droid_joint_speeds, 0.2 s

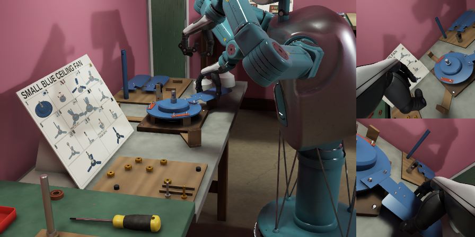R joints 135 2 -112 131 85 -100 165, 424 -73 62, 8 -7 -99, 75 -65 10, 74, tips 15 2 124, 21 91 125, 4 91 126. L joints 127 64 -61 130 94 -96 52, 466 230 273, 0 0 -100, -97 25 0, 11, tips 18 -28 106, 17 -66 108, 6 -43 74. Torso joints 96. Base. Camera 450 1633 616, 5 -93 -36, -100 -5 -2

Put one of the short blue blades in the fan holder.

[0.00, 0.00, 0.00, 0.00, 0.00, 0.00, 0.00, 0.19, -0.001, -0.010, 0.000, 0.000, 0.010, 0.000, 0.000, 0.011, 0.000, 0.00, 0.00, 0.00, 0.00, 0.00, 0.00, 0.00, 0.88, 0.000, 0.000, 0.000, 0.000, 0.000, 0.000, 0.000, 0.000, 0.000, 0.000, 0.000, 0.000, 0.00]
